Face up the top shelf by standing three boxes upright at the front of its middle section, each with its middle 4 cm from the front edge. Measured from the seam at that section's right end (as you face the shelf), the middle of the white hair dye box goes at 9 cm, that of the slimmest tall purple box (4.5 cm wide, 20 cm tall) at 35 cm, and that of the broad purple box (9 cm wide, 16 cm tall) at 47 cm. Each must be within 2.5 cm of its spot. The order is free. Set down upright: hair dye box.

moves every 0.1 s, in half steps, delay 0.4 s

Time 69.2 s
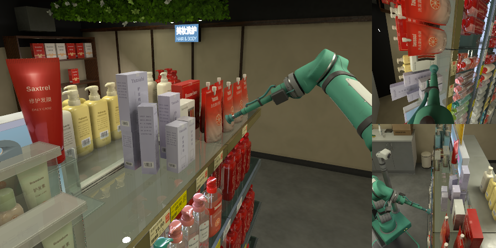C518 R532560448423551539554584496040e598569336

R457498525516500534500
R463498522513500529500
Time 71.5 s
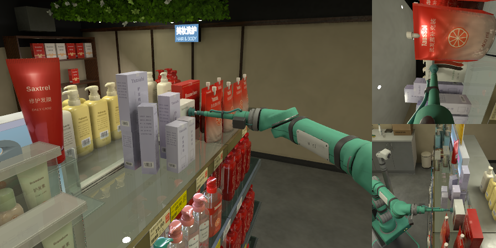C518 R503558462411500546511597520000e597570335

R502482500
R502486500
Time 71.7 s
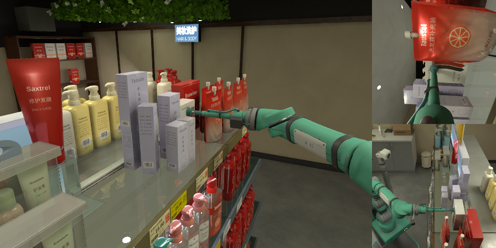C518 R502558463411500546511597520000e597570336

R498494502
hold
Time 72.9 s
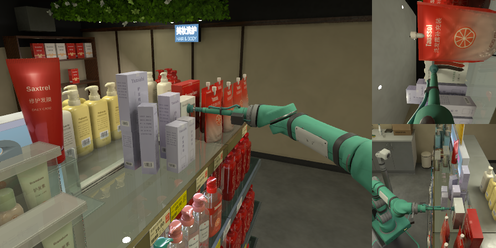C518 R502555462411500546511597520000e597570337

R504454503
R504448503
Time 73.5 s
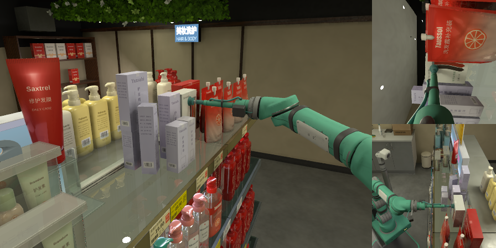C518 R504546463411500546510597520000e596570339

R504420503500502502500
R504416503
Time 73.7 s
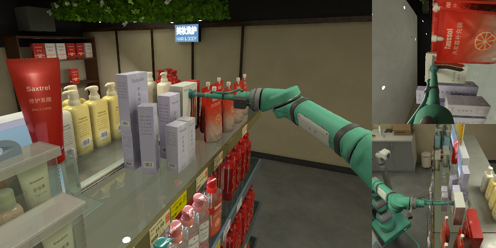C518 R504541463411500546510597520000e596570339

R511414498
R518416493502502502500
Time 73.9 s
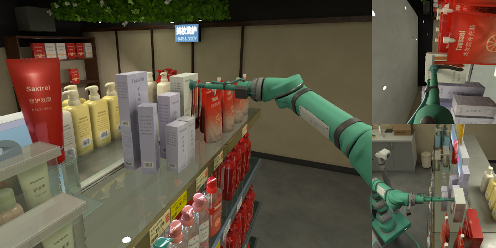C518 R505533463411500546511597520000e595570342

R530432483502506502500
R538452472502508502500
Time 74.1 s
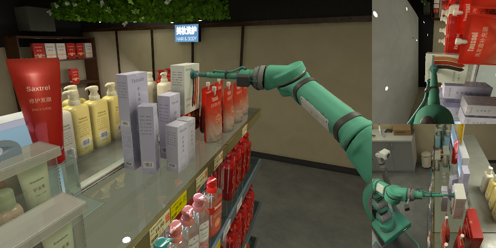C518 R506524463412500547511597520000e595570345

R552474459502508500500
R562496452500508500500
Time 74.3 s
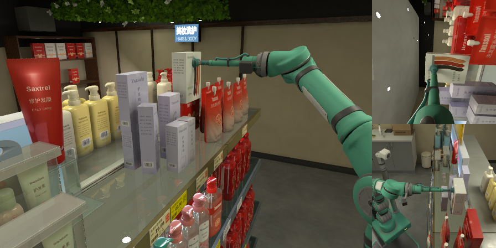C518 R508515462412500547511598519000e593571350

R555518453498508500500
R542540461
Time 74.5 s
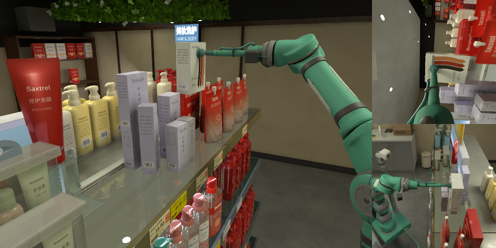C518 R512508460413499549510597520000e593571352

R530566471
R520586477
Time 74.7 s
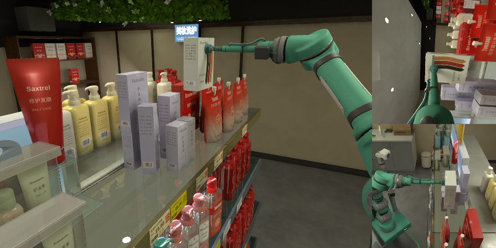C518 R519506455414499552511597520000e595570346

R510596481500496498500
R500600488500494498500
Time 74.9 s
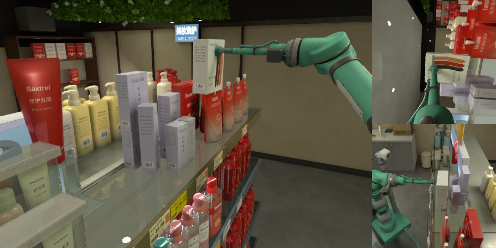C518 R525509449416499554511597519000e598569336

R490604498498492498500
R481600503498492498500
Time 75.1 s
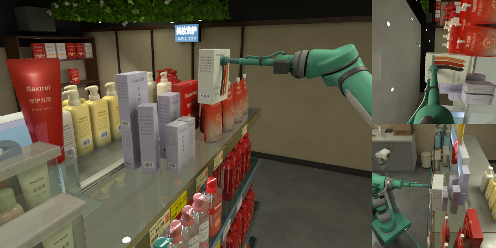C518 R528517446416498554511598519000e599569327

R476590508498492498500
R475580512498492498500
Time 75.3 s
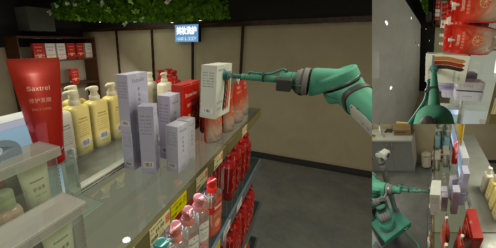C518 R529528444415498553510597520000e599570319

R479562512500494500500
R484544509500496500500
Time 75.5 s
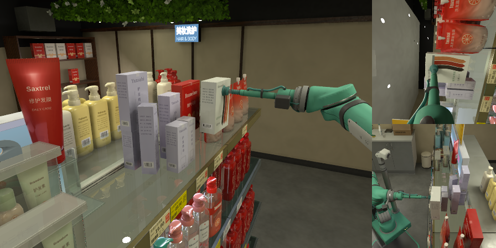C518 R528540444414499551510597520000e599571315

R489524504
R493512503498498498530
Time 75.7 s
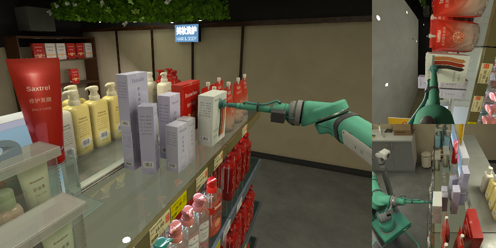C518 R526550445412499548510597520000e599571315

R498506502
R500502500500500500500
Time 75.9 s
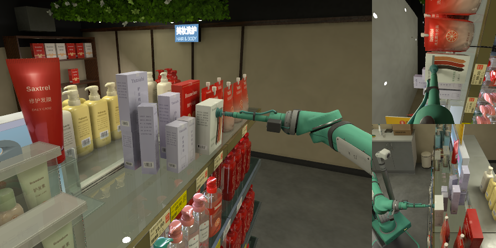C518 R524556446411499546509597520000e599571316

hold
hold
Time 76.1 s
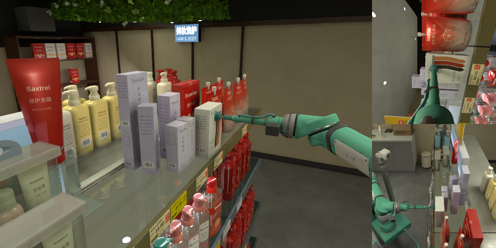C518 R524558446411499546510597520000e599571316

hold
hold
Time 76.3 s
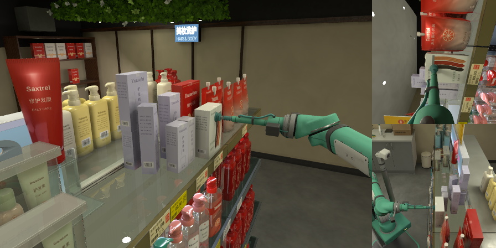C518 R524558446411500545510597520040e599571317

hold
hold
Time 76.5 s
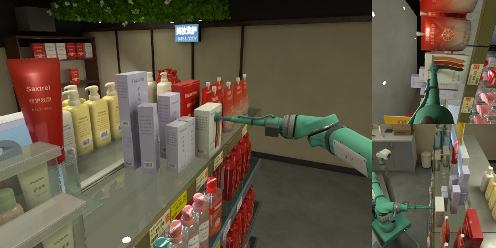C518 R524559446411499545510597520040e599571316

hold
R502498500
R504498501
R504498501
R504498501
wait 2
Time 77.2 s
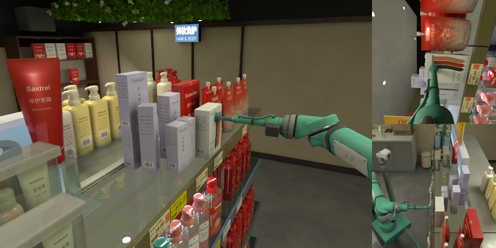C518 R524559446411500545510597520040e599571316

R507498493
R512496482
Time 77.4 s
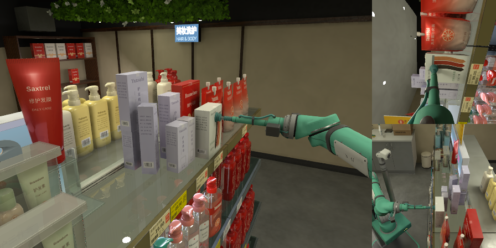C518 R524559446411500545510597520040e599571316

R509488463500496498500
R500482445500494498500
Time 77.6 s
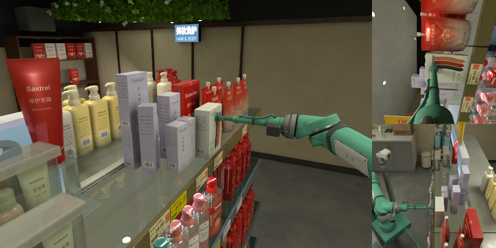C518 R524558446411500545510597520040e599571316

R484478432500492500500
R467472425500488500500
